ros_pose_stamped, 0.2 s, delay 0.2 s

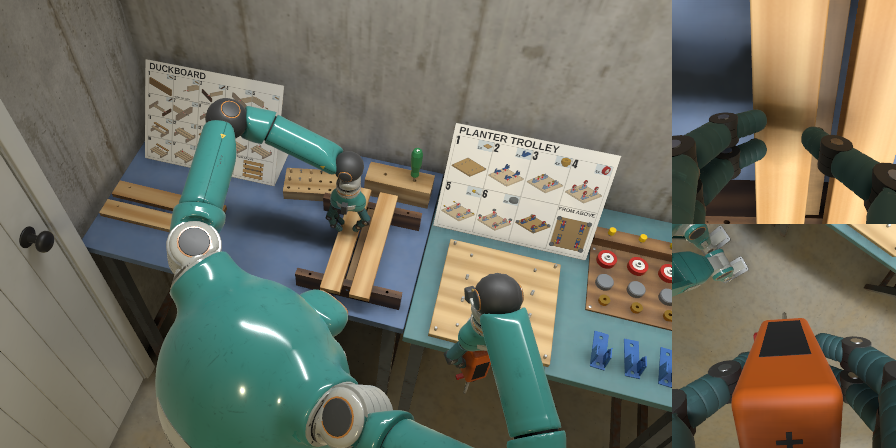R 256 -301 392, 3 0 -100, 89 -46 3, 35, tips 0 -25 144, 12 27 146, -12 28 146. L 440 219 108, 0 0 -100, 50 -86 0, 24, tips 0 21 145, 12 -20 146, -12 -20 147. Base. Camera -256 -487 1483, 40 43 -81, 73 -69 -1
right_pose: {position: {x: 0.2561, y: -0.3006, z: 0.3925}, orientation: {x: 0.854, y: 0.520, z: 0.011, w: 0.009}}
right_gripper: {position: 0.0351}
right_thumb: {thumb_x: 0.0000, thumb_y: -0.0248, thumb_z: 0.1441}
right_index: {index_x: 0.0115, index_y: 0.0273, index_z: 0.1463}
right_middle: {middle_x: -0.0115, middle_y: 0.0275, middle_z: 0.1460}
left_pose: {position: {x: 0.4398, y: 0.2193, z: 0.1082}, orientation: {x: 0.965, y: 0.261, z: -0.001, w: 0.002}}
left_gripper: {position: 0.0238}
left_thumb: {thumb_x: 0.0000, thumb_y: 0.0210, thumb_z: 0.1453}
left_index: {index_x: 0.0115, index_y: -0.0201, index_z: 0.1464}
left_middle: {middle_x: -0.0115, middle_y: -0.0197, middle_z: 0.1466}
base: {forward: 0.0000, left: 0.0000, turn_left: 0.000}

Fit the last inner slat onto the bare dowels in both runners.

right_pose: {position: {x: 0.2563, y: -0.3004, z: 0.3929}, orientation: {x: 0.854, y: 0.520, z: 0.010, w: 0.009}}
right_gripper: {position: 0.0202}
right_thumb: {thumb_x: 0.0000, thumb_y: 0.0093, thumb_z: 0.1279}
right_index: {index_x: 0.0115, index_y: -0.0029, index_z: 0.1352}
right_middle: {middle_x: -0.0115, middle_y: -0.0036, middle_z: 0.1340}
left_pose: {position: {x: 0.5219, y: 0.2686, z: 0.1057}, orientation: {x: 0.965, y: 0.261, z: 0.003, w: 0.002}}
left_gripper: {position: 0.0243}
left_thumb: {thumb_x: 0.0000, thumb_y: 0.0209, thumb_z: 0.1459}
left_index: {index_x: 0.0115, index_y: -0.0204, index_z: 0.1465}
left_middle: {middle_x: -0.0115, middle_y: -0.0201, middle_z: 0.1467}
base: {forward: 0.0000, left: -0.0001, turn_left: 0.000}
